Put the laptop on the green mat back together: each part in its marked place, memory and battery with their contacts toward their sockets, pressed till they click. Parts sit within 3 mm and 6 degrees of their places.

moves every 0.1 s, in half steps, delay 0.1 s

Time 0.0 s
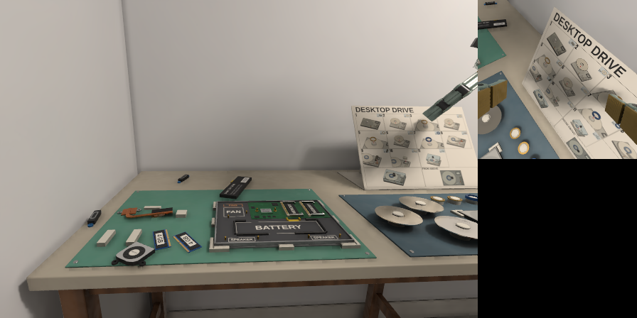C515 R652516439451577542566501575176e692342358

hold
R495500497500498500500
R487500495500496500500
R464500490499488497500
R435500481496478495500
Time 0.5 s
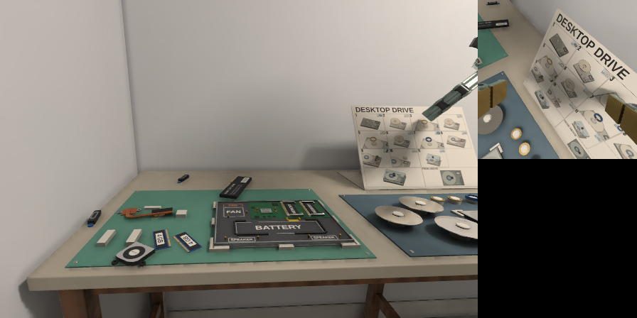C515 R649516438450577540563501578176e690342358

R406500473495470493500
R392500470495464493500
R385498466495460493500
R385498466495460493500
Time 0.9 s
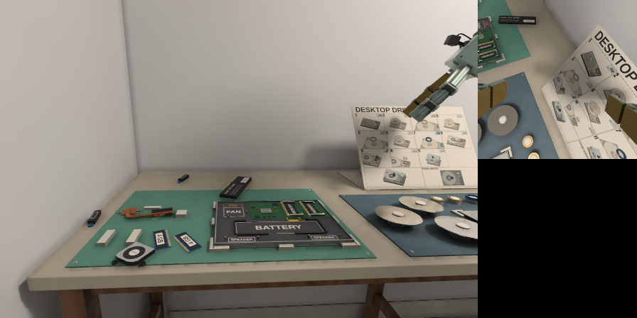C515 R627516432447582524542500591176e678342357

R384498463497460494500
R384500463497460494500
R383500465497460494500
R383500465498460495500
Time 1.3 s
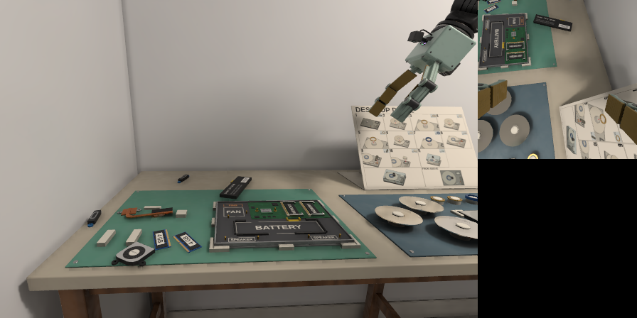C515 R602516425449586506514501599176e663344357

R385498466498460495500
R385498466501460494500
R383500465501460494500
R385498466500462496500
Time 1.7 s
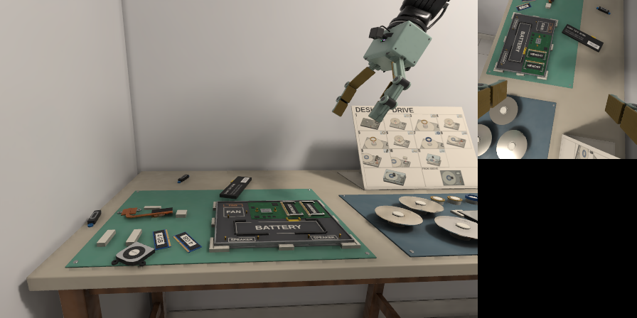C515 R577516417456589492484501599176e647348358

R384498468502462496500
R385500466503462495500
R383500465503462495500
R383500465505462496500
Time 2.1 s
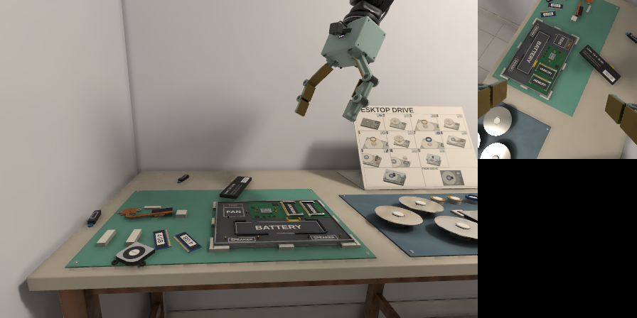C515 R552515410466592482456502590176e629355357

R385500466504462497500
R385498466505462498500
R384500468505462498500
R383500465505462498500
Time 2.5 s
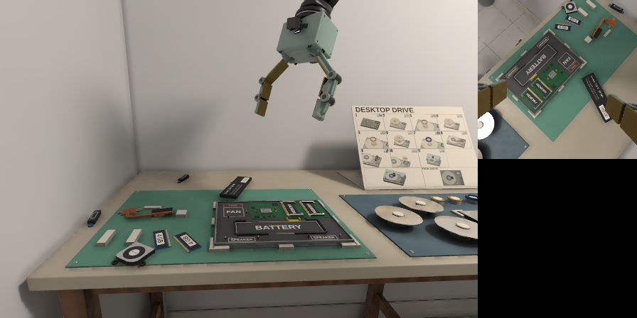C515 R527515404477595477432502573176e611364355

R383500465508462498500
R383500465507462499500
R385500466507464499500
R385502469509464500500
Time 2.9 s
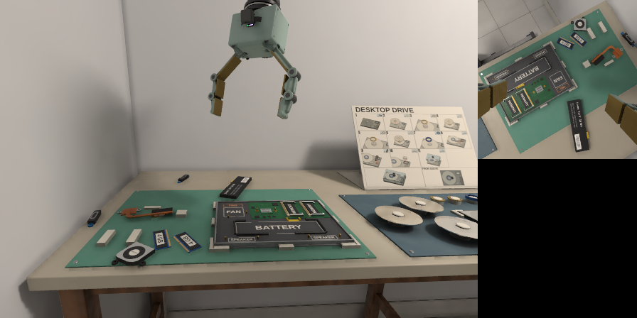C515 R502515397489596476414502550176e592376352

R382502467509462500500
R382500467508462502500
R390502469508464502500
R402502471507468504500
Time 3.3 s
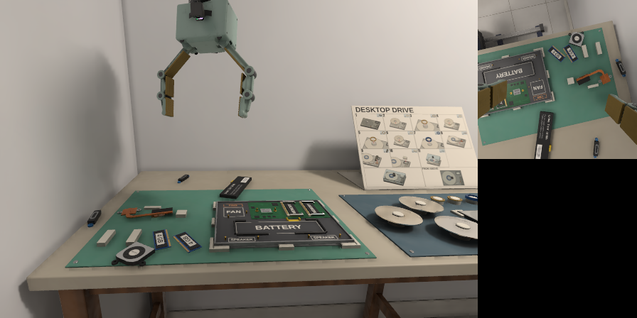C515 R478515390498598480403502524176e574393347

R427502479506478506500
R457502491504488505500
R483498498
R493498501500500504500
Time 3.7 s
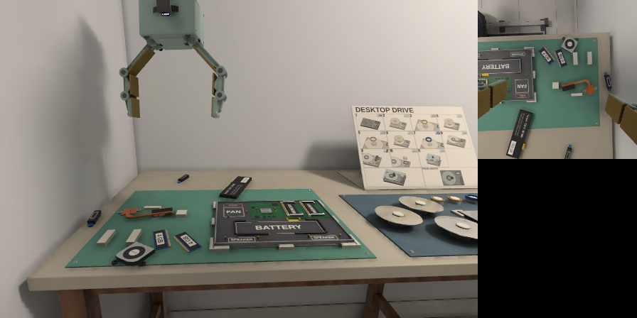C515 R467515387499599483401501512176e566401344

R500502500
hold
R502500501499500502460
R499502506500500500460
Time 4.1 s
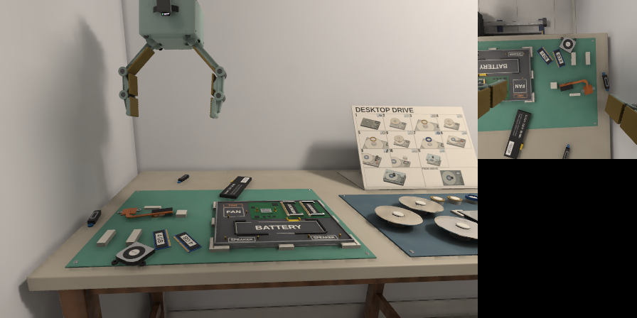C515 R467515387498598483401500512176e567400344

R498506512504500500460
R495520531512502499460
R491534556522504498460
R485550580531506496460
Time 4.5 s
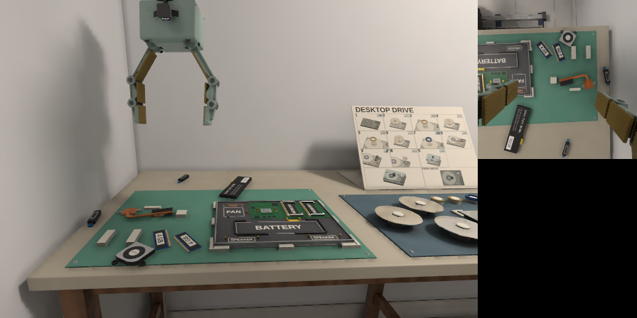C515 R466519394499600491401500513132e565403345

R483560593537506495460
R481560601541506495460
R480564605544506494460
R481562603544506494460
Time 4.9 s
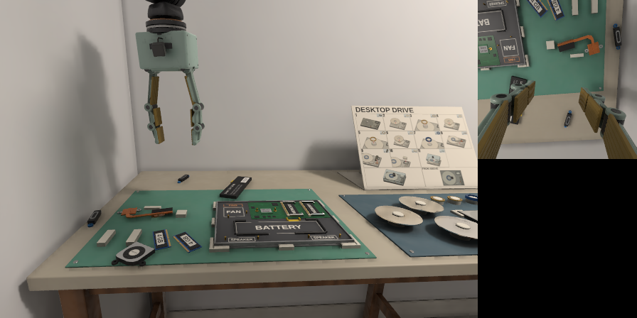C515 R462532414504599515402501518074e558417346

R480562602546506495460
R481562603546506495467
R480560602547506493500
R481558599542504493500
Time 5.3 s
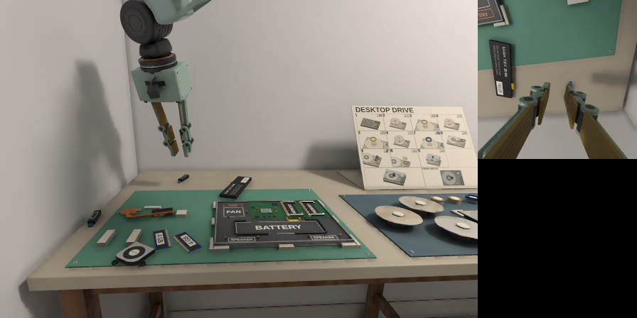C515 R459544436511590542403501523027e550438347

R482552585540504494500
R486542574534502495500
R486536556530502495500
R489532542522502496500
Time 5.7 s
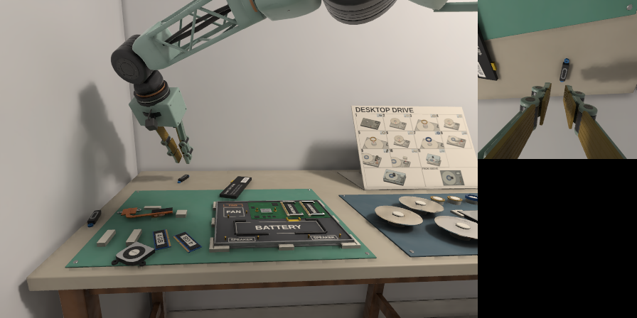C515 R457554452517579558404501526027e545465349

R492530523514500499500
R496526512
R498518504506498501500
R497516501
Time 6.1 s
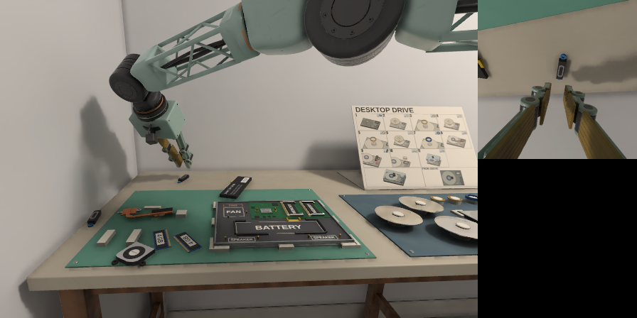C515 R456560455518576563404500527027e544475348

R498504499
hold
hold
hold
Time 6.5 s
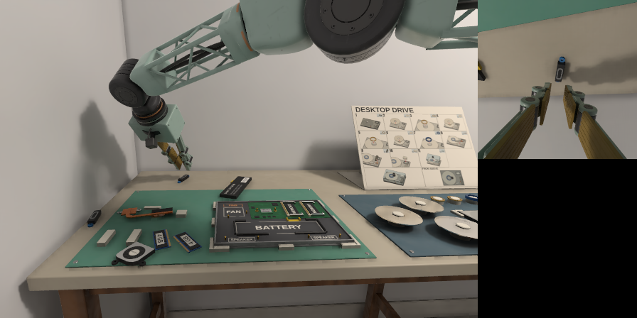C515 R456560455517575564404500526027e544474348

R500514500500502500500
R500526500
R500534500501502498500
R500524500
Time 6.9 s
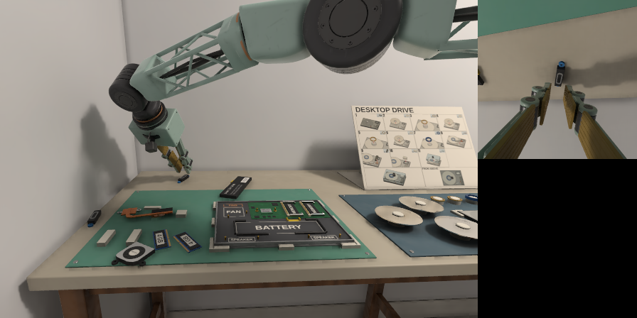C515 R456564455518575563404500527027e544481348

R500522500
R501512503
R500506500
hold
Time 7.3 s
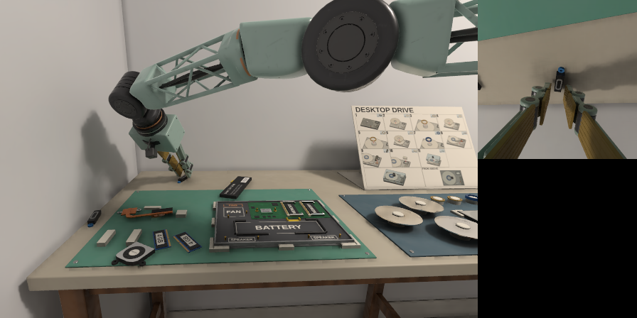C515 R456567455519575564404500528027e544486348

hold
hold
R500502500500500500482
hold
hold
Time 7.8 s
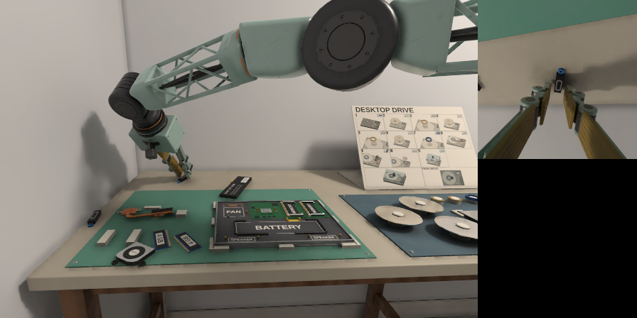C515 R456567455519575564404500528027e544486348

hold
hold
hold
R500498500500500500494
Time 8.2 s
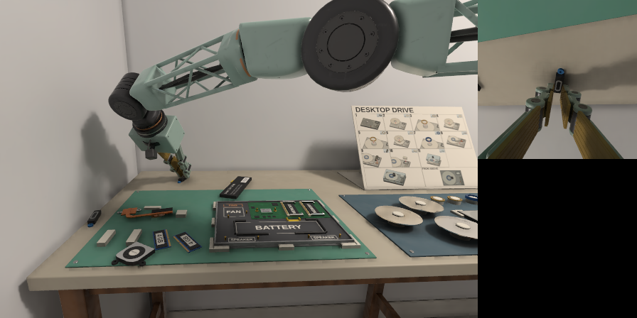C515 R456567455519575564404500528014e544486348

R499492502
R500480500497498496500e502540501
R503458495495496493500e499530497
R506442492496496491500e500476500
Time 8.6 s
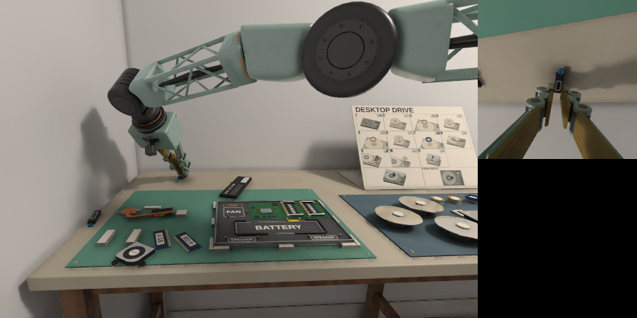C515 R455563455519576562403503526014e544489348

R508444489498494492500
R507468488498492495500
R509480487496492498500
R508480486494492499500
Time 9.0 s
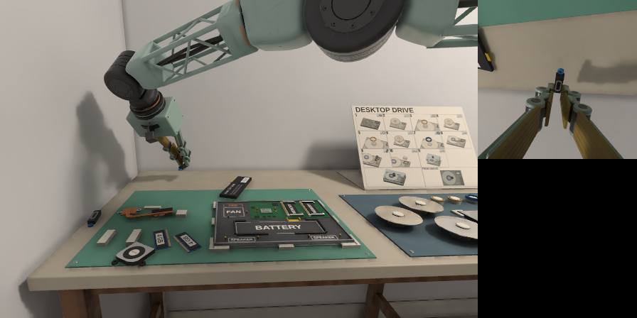C515 R457555452519575564402508521014e544468347

R508478486494492499500
R512484477492484494500
R521492466489476487500
R524494454487470486500
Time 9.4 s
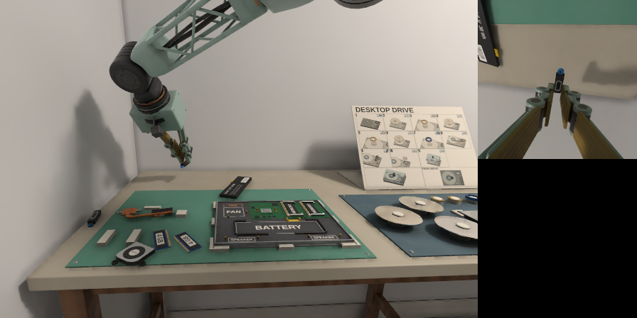C515 R460552447515576563401513508014e546448345

R526498451484468487500
R531498446482466488500
R533500443482464488500
R536500437481462490500
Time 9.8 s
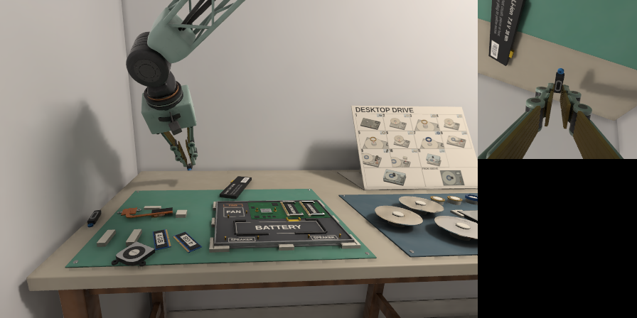C515 R465552436506580559404521480014e552424341

R536498433481458492500
R540500429480456494500
R544500421480454494500
R547500416481450497500
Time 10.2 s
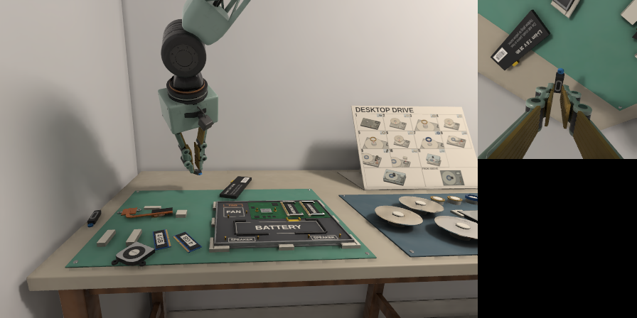C515 R473552420490586550418521448014e562402337

R549498413482448500500
R553500408482446504500
R555500405483444507500
R557502401485446510500
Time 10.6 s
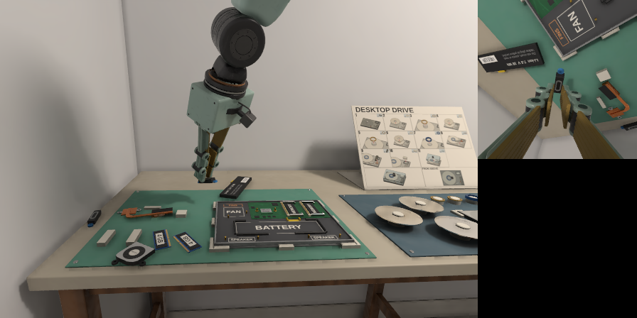C515 R484552399470589534445513417014e574384335

R558502404488448514500
R558508408492454516500
R559518402491460518500
R547510412492462519500
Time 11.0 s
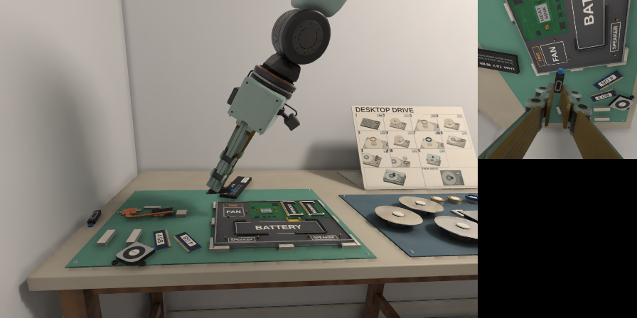C515 R494550380451585518475505403014e584374337

R550510406492460519500
R549508404493460521500
R541514422494468520500
R527524444492476514500
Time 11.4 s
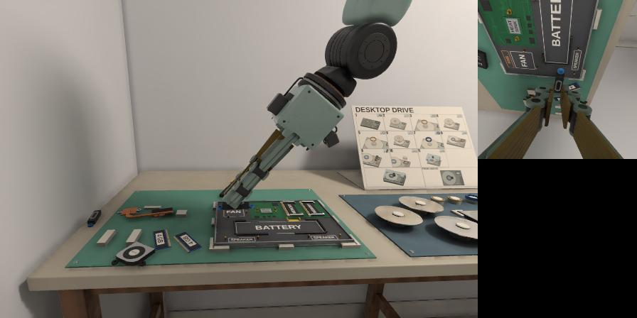C515 R505552361437577503499503400014e587373340

R511538472494486508500
R502544492
R498536504
R498520504
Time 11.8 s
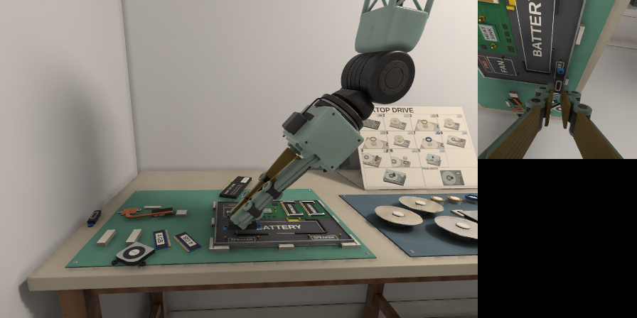C515 R506559357434575496505500400014e584381346

hold
R500504500
hold
hold
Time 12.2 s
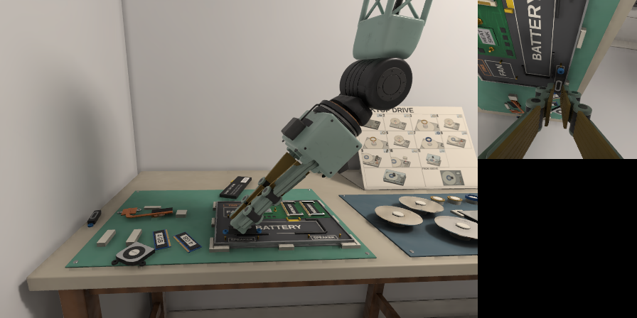C515 R506560357434575496505500400014e583381346

R499506502
R499510502
R499514502501500503500
R501516503
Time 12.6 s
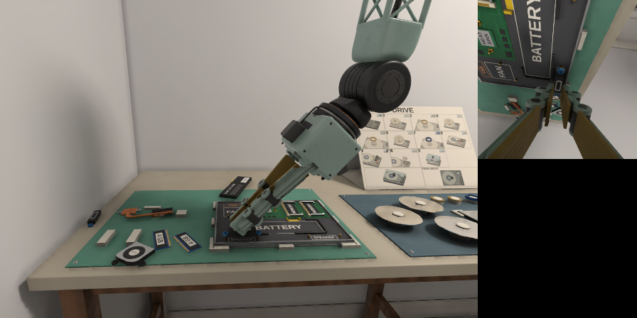C515 R506562358434575496505500400014e582383347

R500514500
R500514500
hold
hold
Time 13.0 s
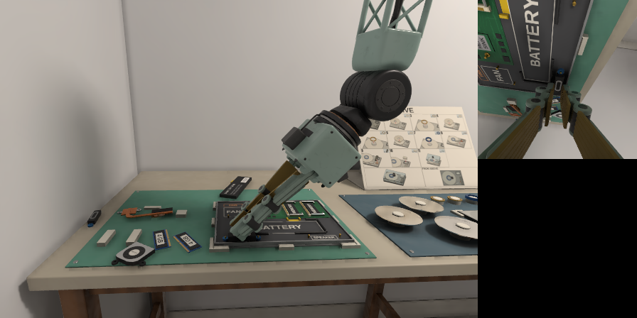C515 R506564358433574497505500400014e581386348

hold
R500500500500502500510
hold
hold
hold
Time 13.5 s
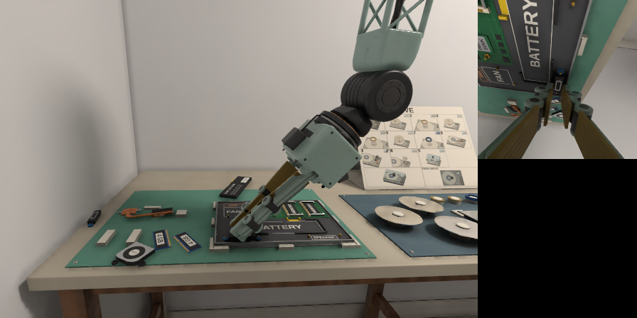C515 R506564358433574497504500400024e580386348

hold
R499492502
R497482501
R486464497501504498500
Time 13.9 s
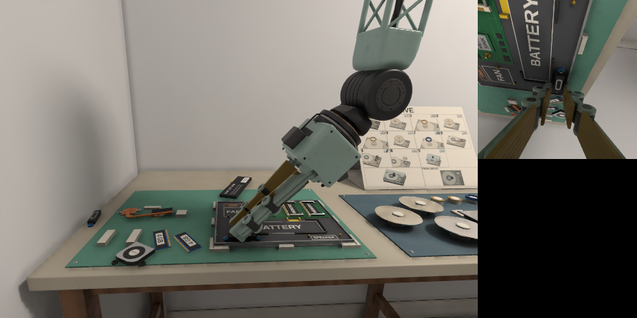C515 R506563358433574497504500400024e581384347

R468454492499510497500
R438460485499520497500
R413480481501528498500
R396494474503532499500
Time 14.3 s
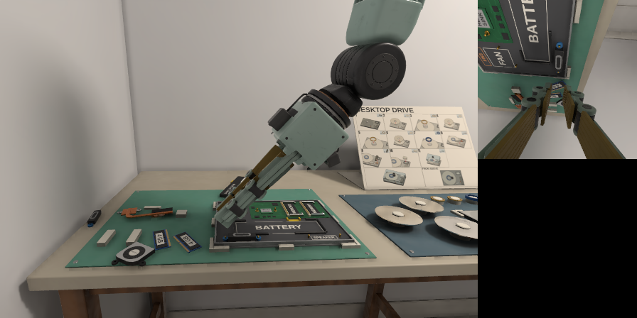C515 R494555355434575505492499400024e579379335

R394496473503534499500
R402498475501534498500
R412500478501530498500
R422500481503526499500
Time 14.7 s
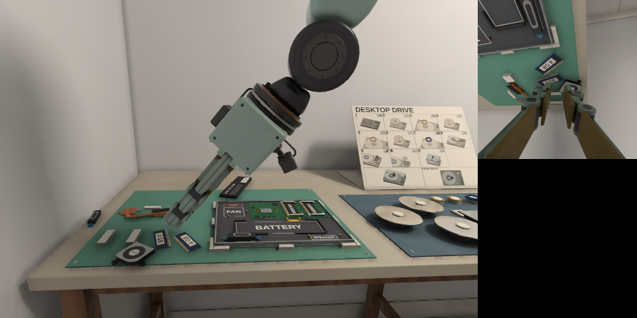C515 R473555351439577519469499405024e568382318

R428500482502524501500
R439500483502522501500
R452502488502518501500
R464510490502512501500
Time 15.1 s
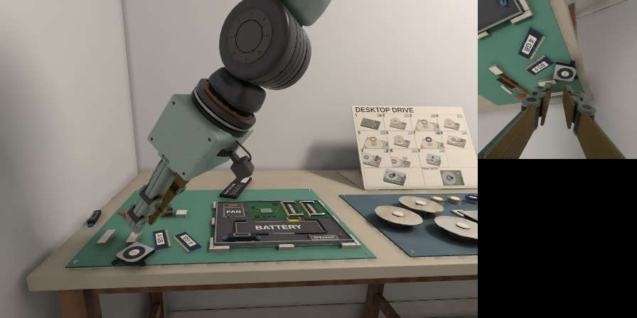C515 R460555347443577528455499411024e562386309

R481520497
R494522499
R498516499
R500510500
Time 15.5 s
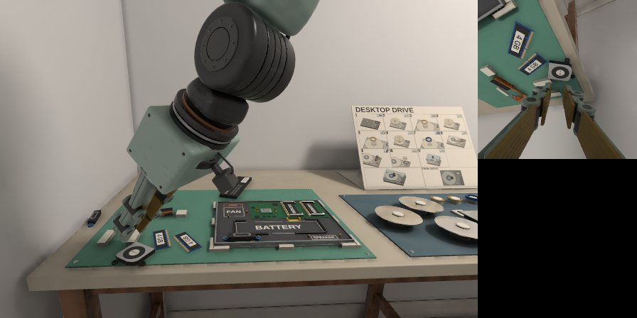C515 R457559347444577530453500412024e559390307

R500506500
hold
hold
R500500500500502500538
